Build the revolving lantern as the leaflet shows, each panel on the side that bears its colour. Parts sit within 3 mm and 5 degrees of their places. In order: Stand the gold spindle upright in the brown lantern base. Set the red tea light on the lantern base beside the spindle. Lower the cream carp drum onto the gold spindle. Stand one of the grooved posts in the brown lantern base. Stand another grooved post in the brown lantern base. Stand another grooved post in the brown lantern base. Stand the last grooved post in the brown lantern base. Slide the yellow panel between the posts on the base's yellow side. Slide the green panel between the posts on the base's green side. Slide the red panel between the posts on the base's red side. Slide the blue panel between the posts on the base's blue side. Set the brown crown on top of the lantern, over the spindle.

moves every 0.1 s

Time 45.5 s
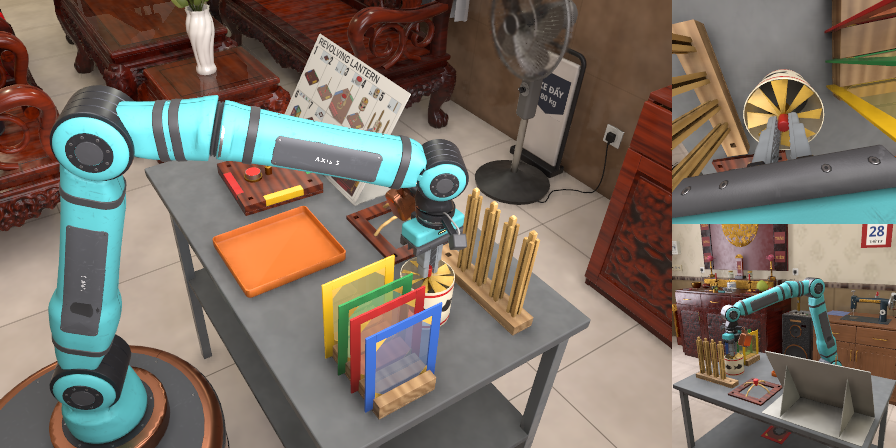C540 R544709460500600500417500444014

R499495500
R499489500
R496478503
R493465508
R486456517
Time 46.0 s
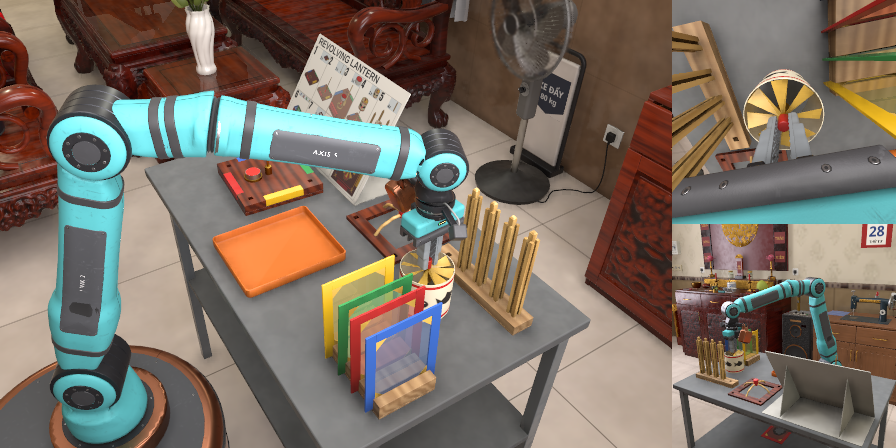C540 R543703461500600500417500444014

R479454527
R473458536
R468463542
R466469545
R465473547
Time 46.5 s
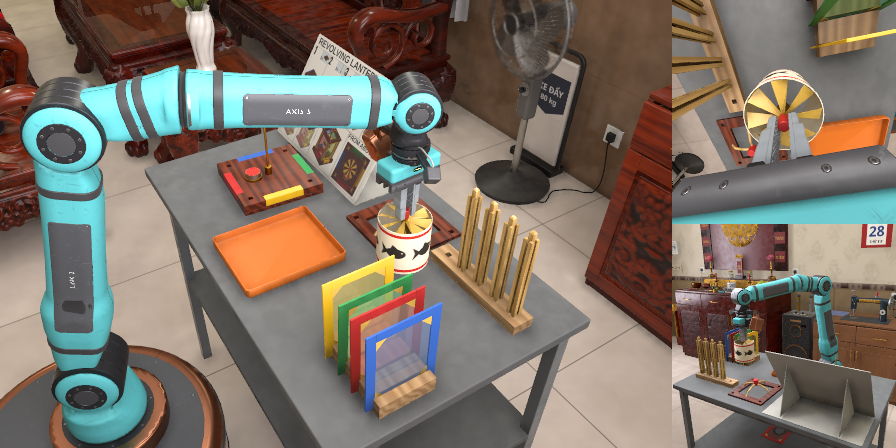C540 R531685477500600499417500444014

R464476548
R463477548
R463478548
R463478548
R463478548
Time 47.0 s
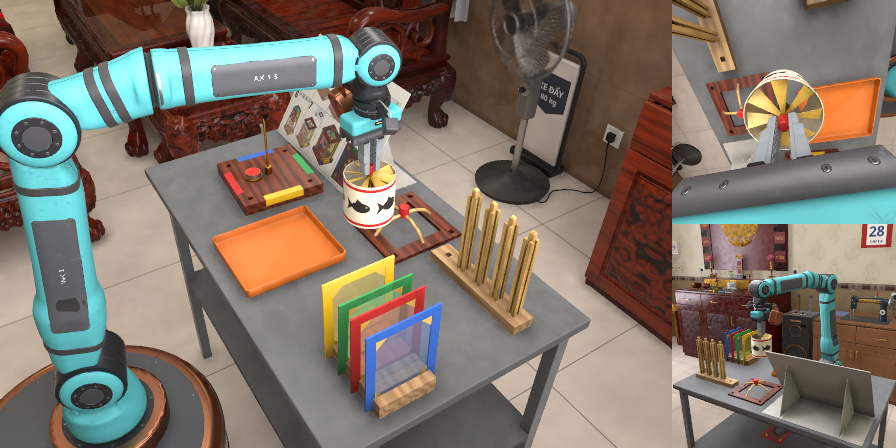C540 R517676497500600499417500444014

R463477548501499500500
R463476548
R463475548
R463475548
R463475547
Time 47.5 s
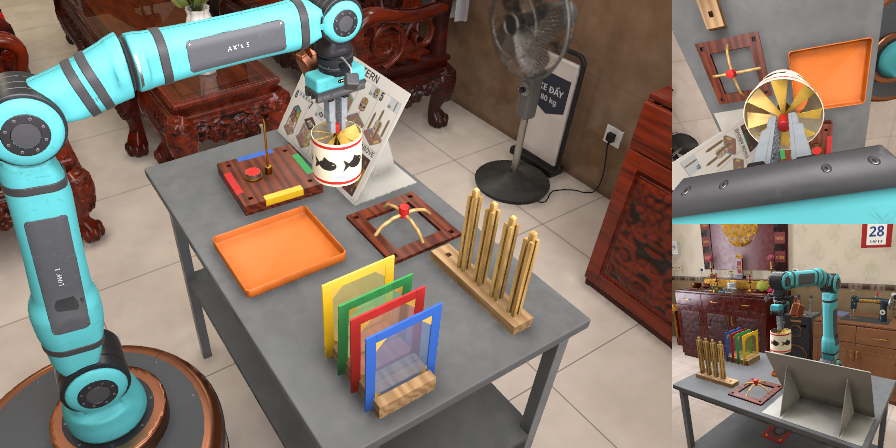C540 R500665519501600500418500443014

R463475547
R463475547
R462477547
R462478548
R461481548
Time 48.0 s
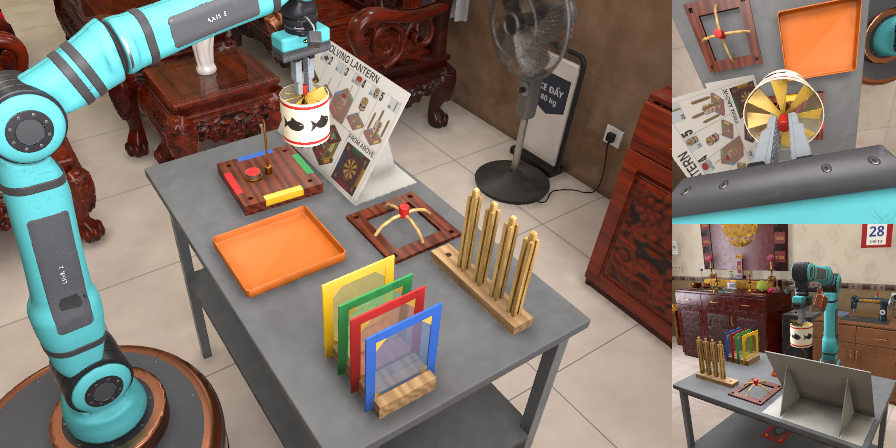C540 R481653542501600500418500443014

R461484549
R460492548
R460501548
R462513544
R466524538
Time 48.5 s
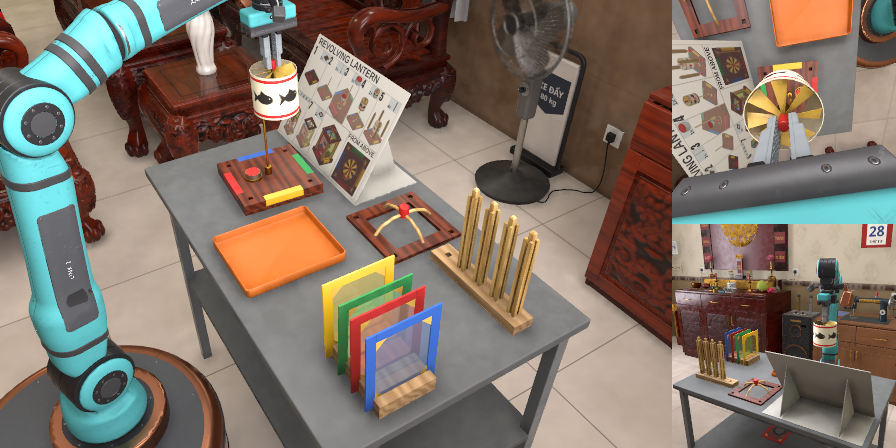C540 R463651564501600500418500443014

R474529528
R483526517
R491524508
R497524503
R499528500
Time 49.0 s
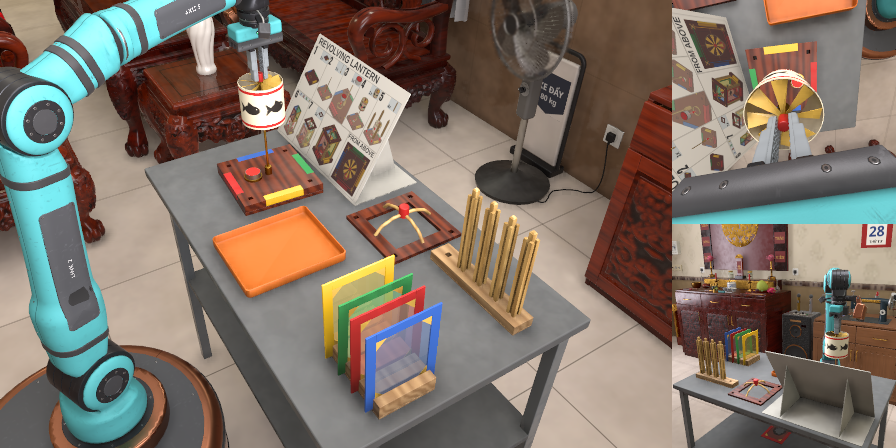C540 R456663572500600500418500443014

R500530500
R499527499
R499520499
R499512499
hold
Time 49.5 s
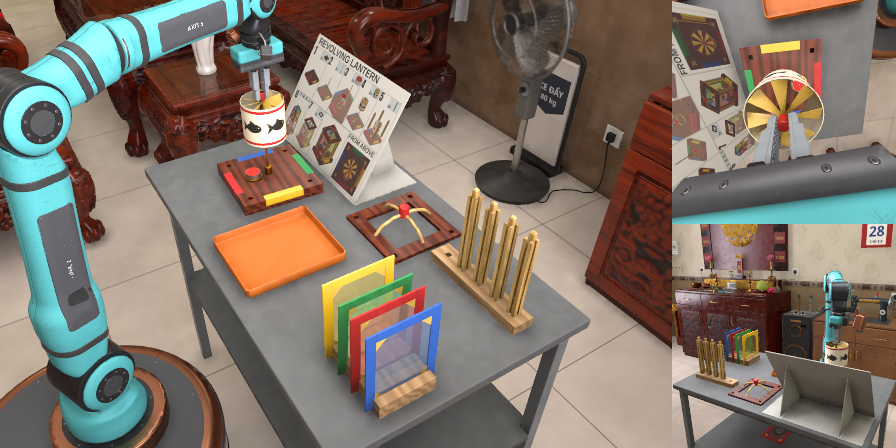C540 R456675572500600500418500443014

hold
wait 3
R500500499
R500501499
R500503499
R499504499
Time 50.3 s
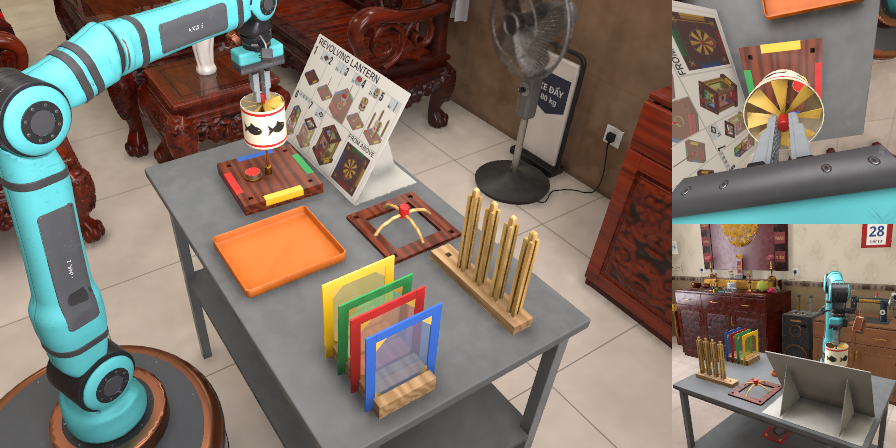C540 R456676572500600500418500443014

R499505499
R499505499
R500505499
R500505499
R500505499
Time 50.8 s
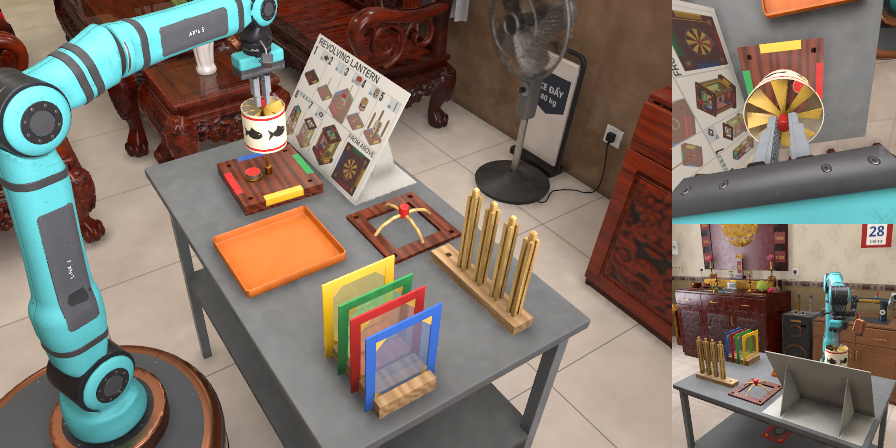C540 R456679572500600500418500443014

R499505499
R499505499
R499505499
R500505499
R500505499
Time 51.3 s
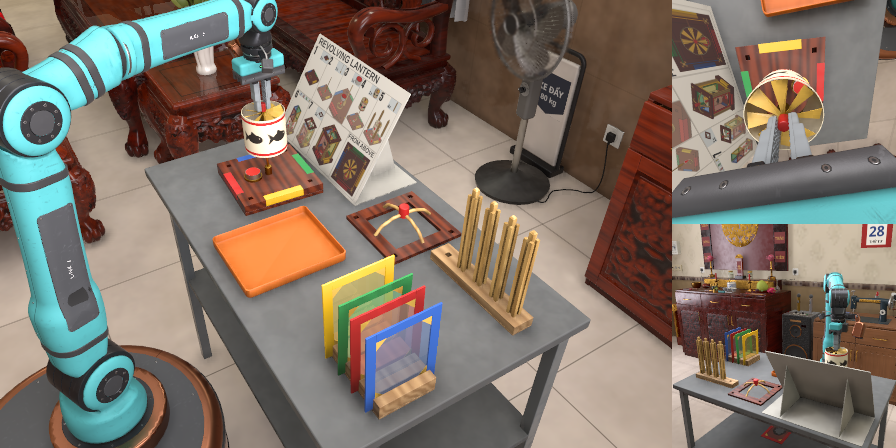C540 R456682572500600500418500443014

R499505499
R499505499
R499505499
R500505499
R500505499
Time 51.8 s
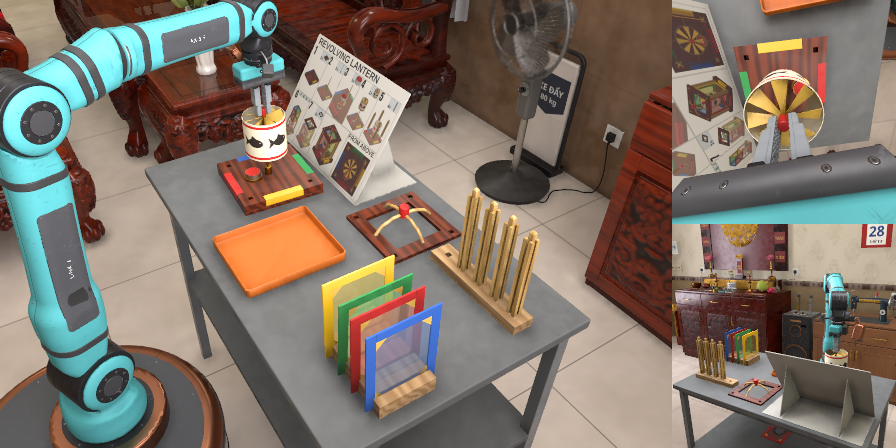C540 R456685572500600500418500443014

R500505499
R499505499
R499505499
R499504499
hold
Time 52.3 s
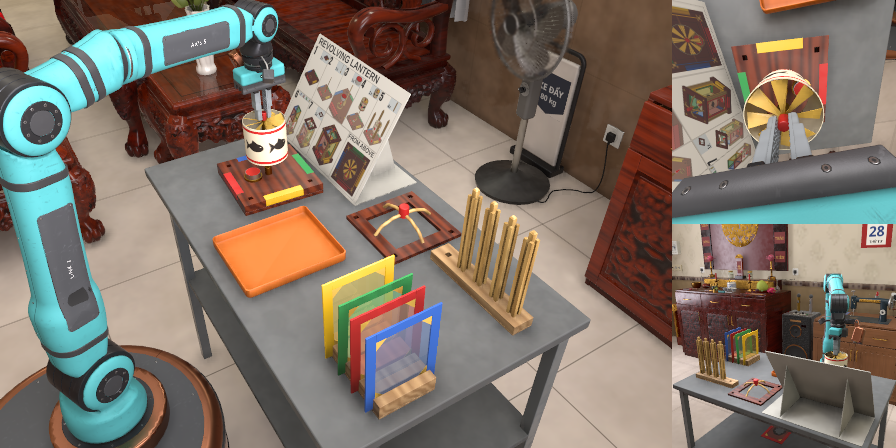C540 R456688572500600500418500443014

hold
R500500499500500500516
hold
hold
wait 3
R499498499
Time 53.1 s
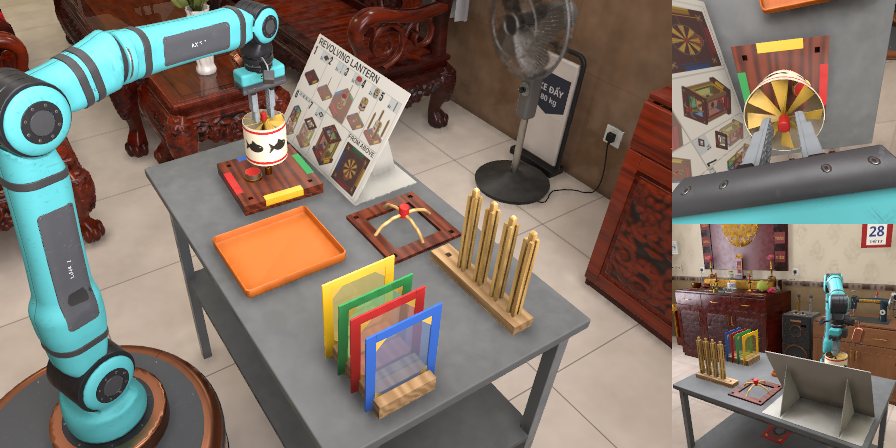C540 R456688572500600500418500443030

R499493499
R499486499
R501474498
R504464496
R513460490
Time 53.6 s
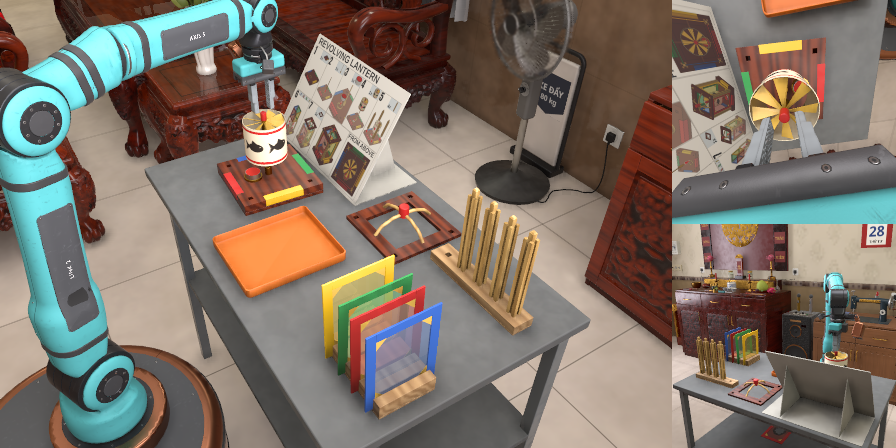C540 R457680572500600500418500443030

R523461483
R535468474
R543474468
R547482464499501500500
R549486463499501500506
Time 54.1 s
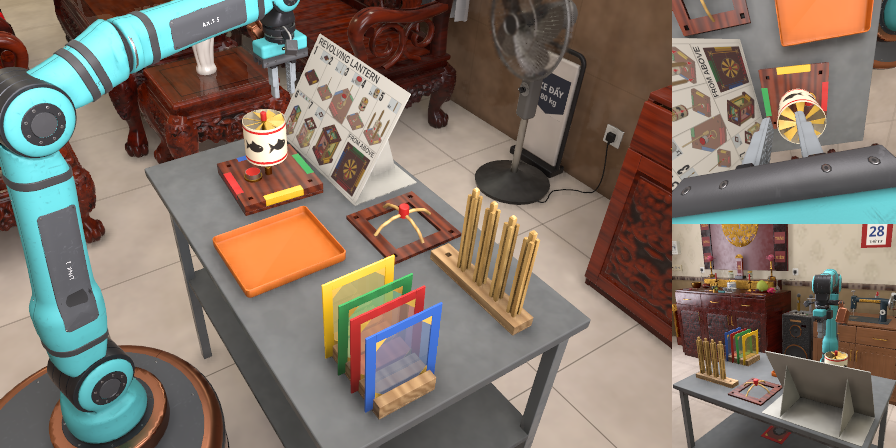C540 R470667562500600501418500443030

R549490461
R548491460500501499506
R546491458500501499500
R545492456499501499505
R545495455499501500500
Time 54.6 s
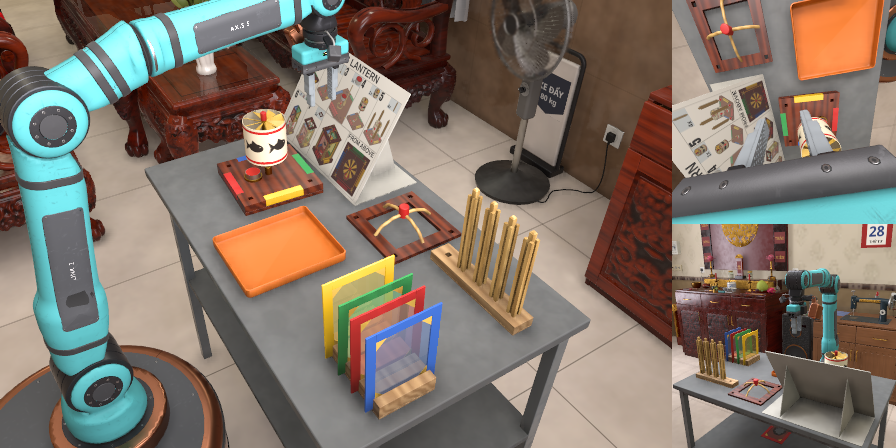C540 R494662542500600501417500444042

R545499455
R545502456
R546504458499501499500
R547507459
R548508460499502499500
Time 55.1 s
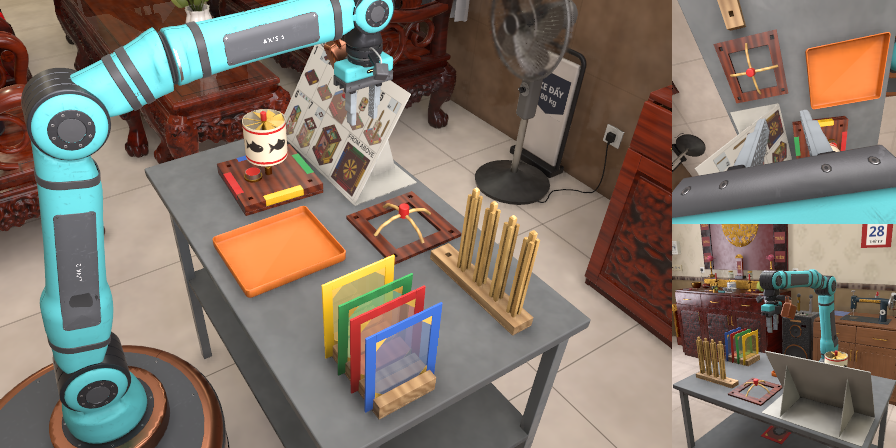C540 R514663525499600500416500445042

R549508461
R549509461
R548509462500501499500
R548509462
R548509462
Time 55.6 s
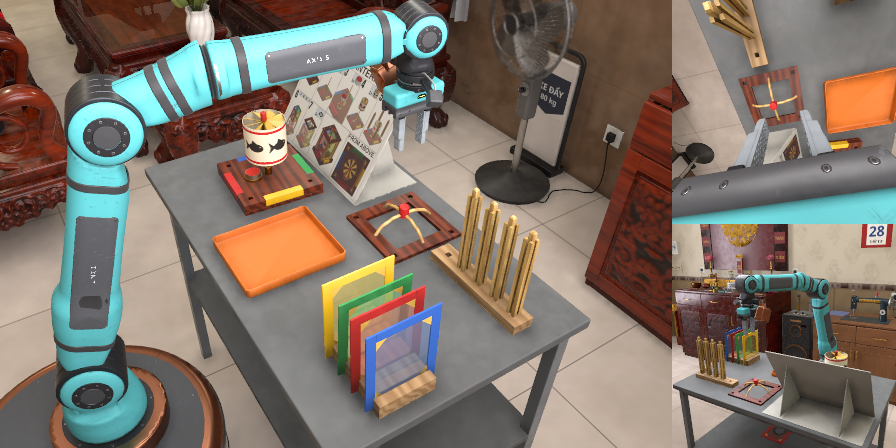C540 R537667507500600500415500447042

R548510463499501500500
R548510463
R546510464
R540508469
R532507475
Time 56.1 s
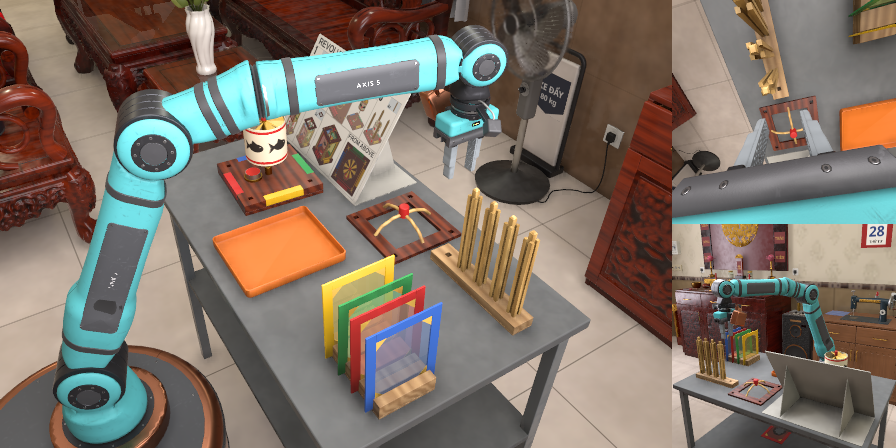C540 R561673489499600500415499448042

R521504483
R513502489
R505501495
hold
hold
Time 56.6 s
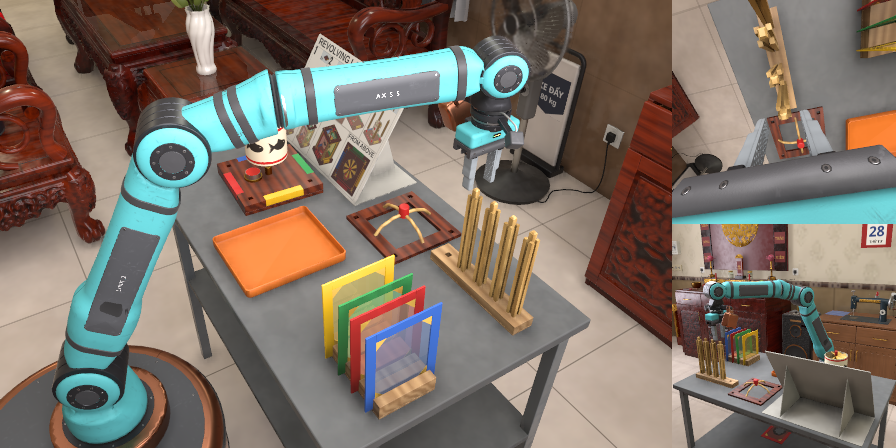C540 R568675484499600500415499448042

hold
hold
hold
R497497501
hold
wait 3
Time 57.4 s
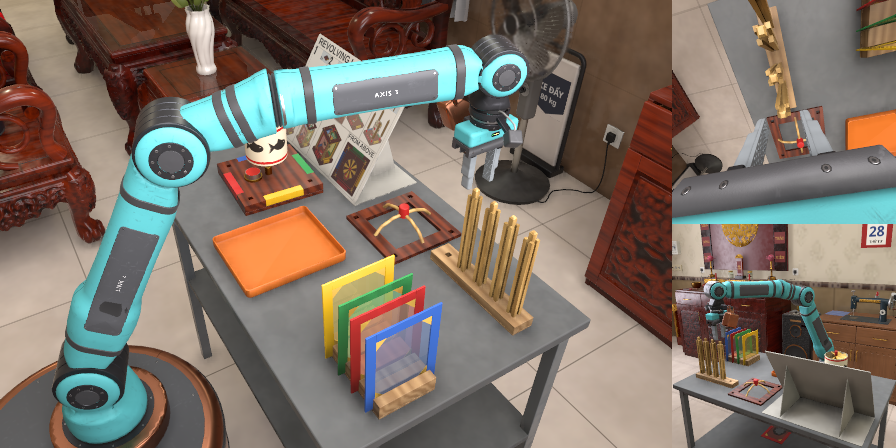C540 R567674485500600500415500448042

R499503499
R499510499
R499521500
R499530500
R499531500
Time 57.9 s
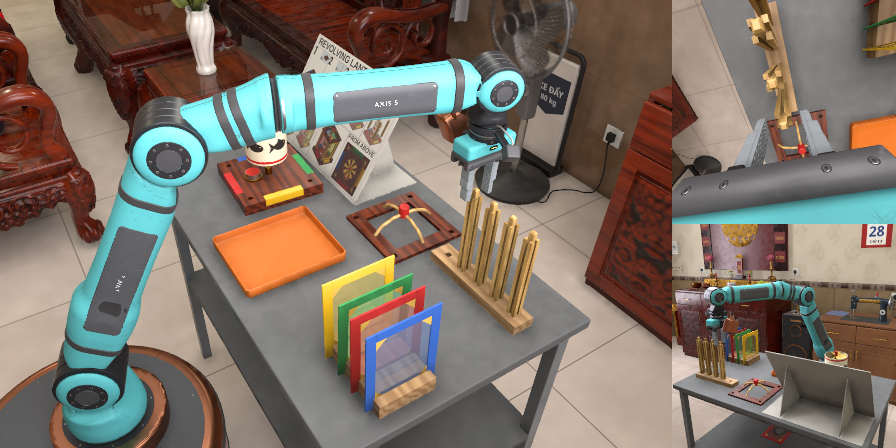C540 R568683484500600500415499448042

R498527500
R498518500
R498512500
hold
R499501500500500499467
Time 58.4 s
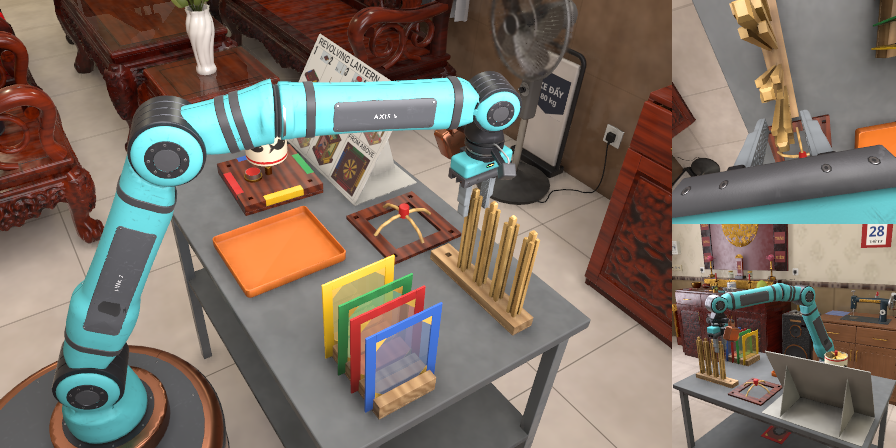C540 R567691484500600500415500448042

hold
hold
hold
R499497500
R499492500
R498484500
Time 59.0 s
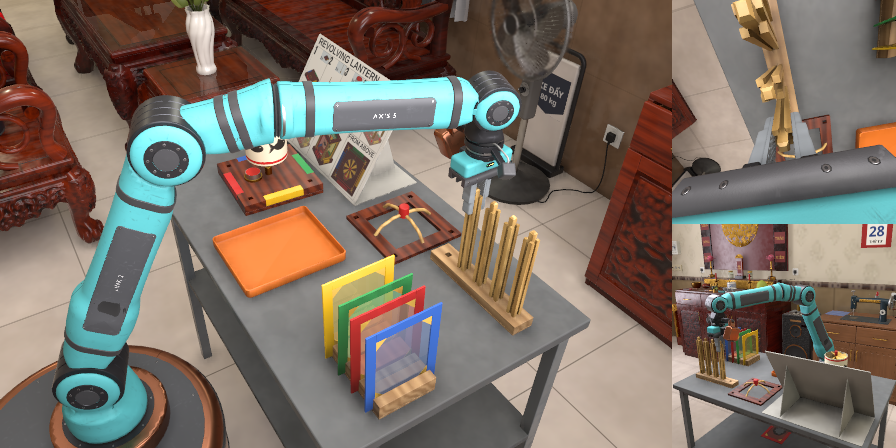C540 R568690485500600500415500448020

R497474500
R494466502
R484462508
R472462516
R458467524
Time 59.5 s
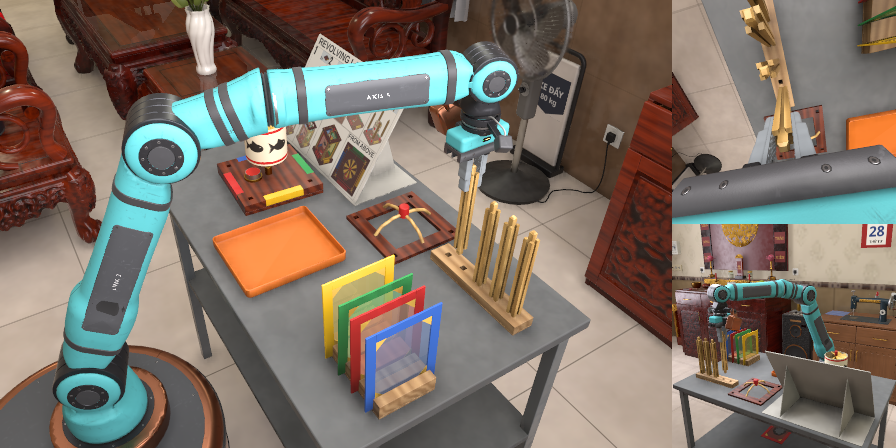C540 R564678486500600500415500448020

R448473529500501500500
R442481532
R440485533
R440489533501501501500
R439492533
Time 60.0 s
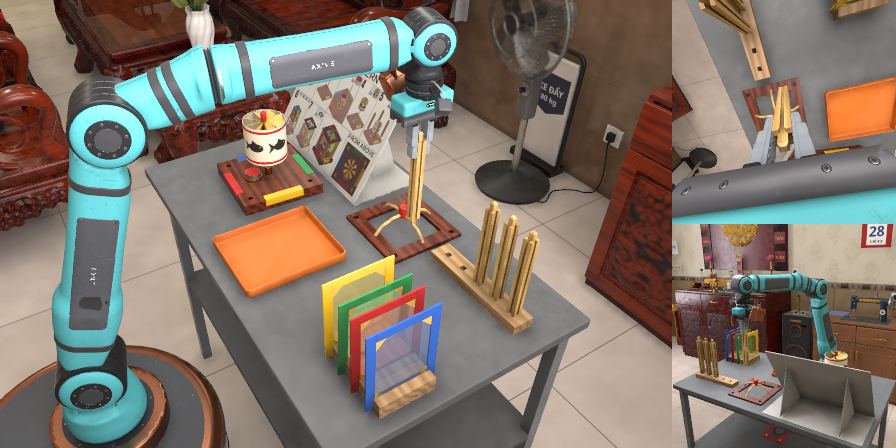C540 R538668501501600499414500449020

R439494532
R438494532500501500500
R438495532
R437495531
R437496530501501501500
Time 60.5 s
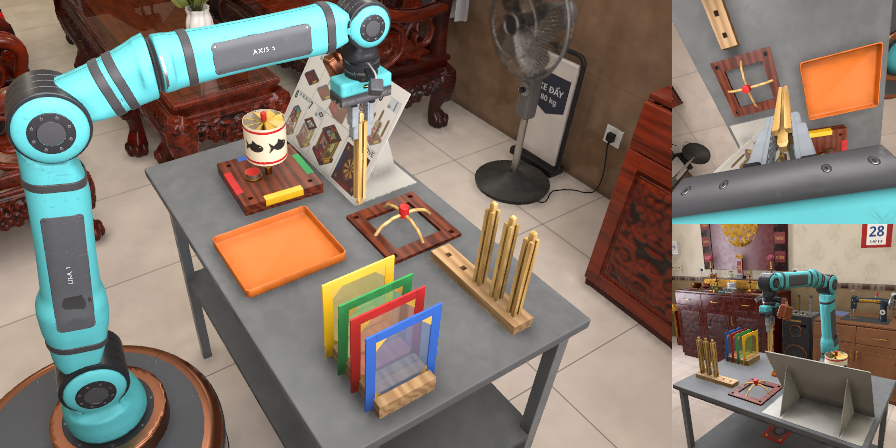C540 R510666516501600499413500450020

R437496530
R437496530
R437496530501501500500
R438497531
R438498531
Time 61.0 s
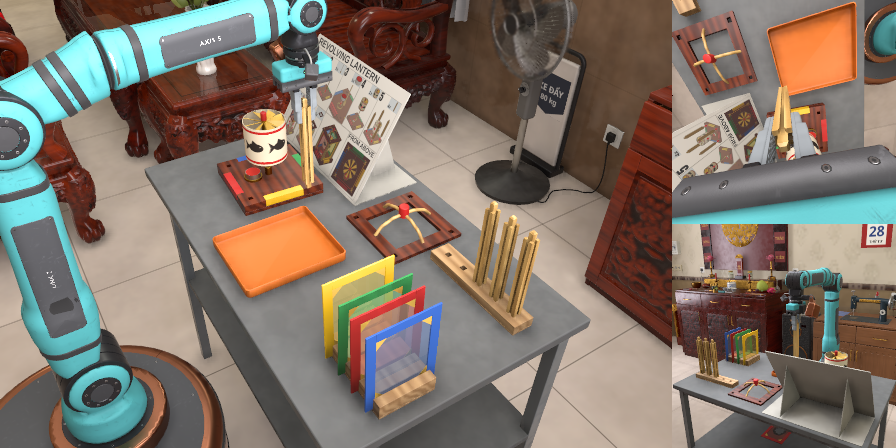C540 R484665528501600500413500451020

R438499532500501501500
R439499533
R440500535
R442501537501501501500
R444503540
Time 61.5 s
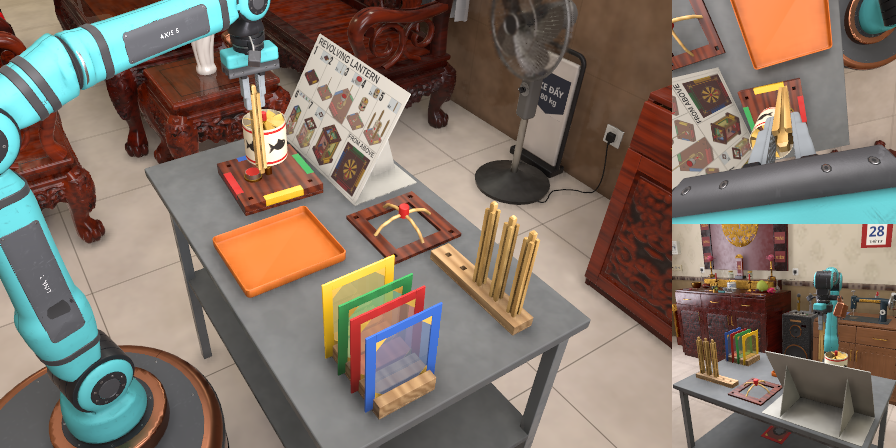C540 R453665545501600499412500452020

R447505543
R453508548501501500500
R459512552
R468519556
R476525555
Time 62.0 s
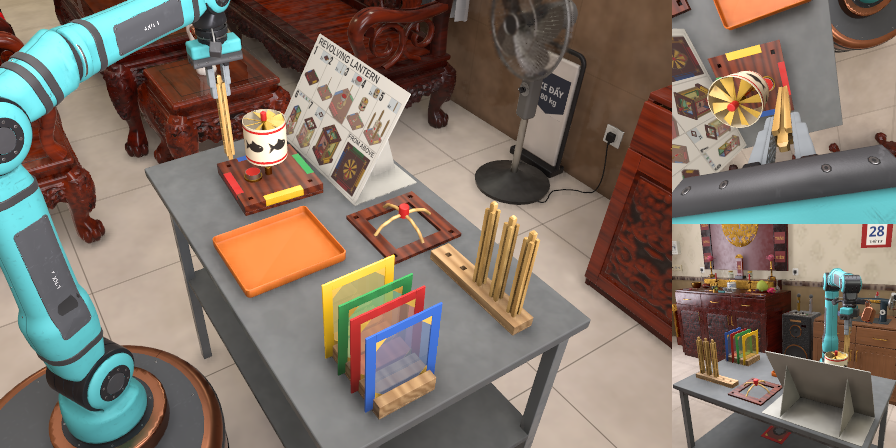C540 R433670567501600500411501454020

R485529545500501501500
R492529532
R497524517
R500517508
R500508502
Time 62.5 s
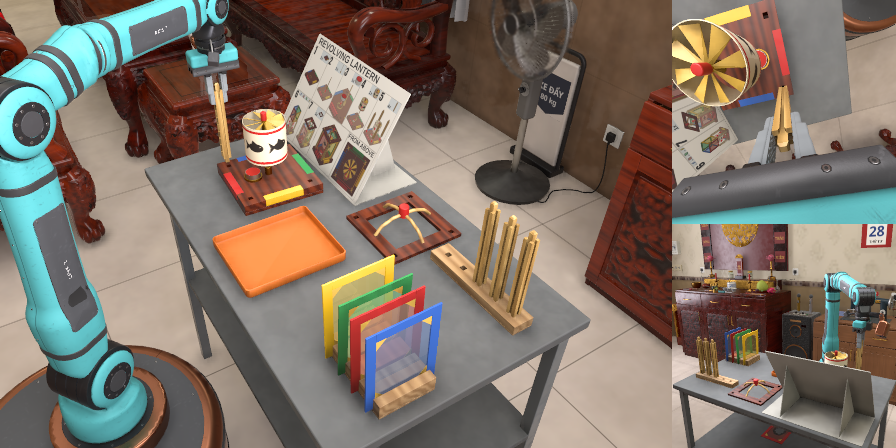C540 R428682581500600499411500454020

hold
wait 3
R500499498
R501499498
R502499498
R501499498
